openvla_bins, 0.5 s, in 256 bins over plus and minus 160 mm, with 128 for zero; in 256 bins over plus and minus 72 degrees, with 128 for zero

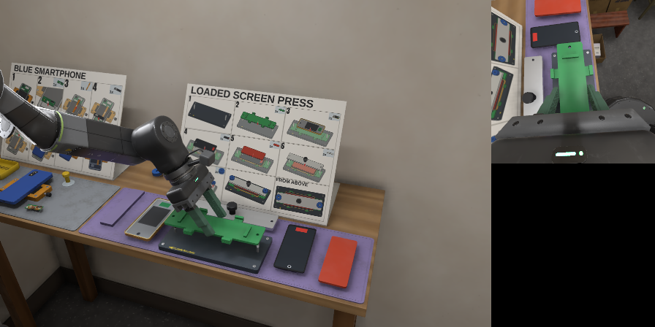R -69 128 952, 51 81 29, -35 50 -80, 55. Base. Camera 677, -3 -85 -52

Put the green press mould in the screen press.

127 135 132 129 128 128 105 128 128 128
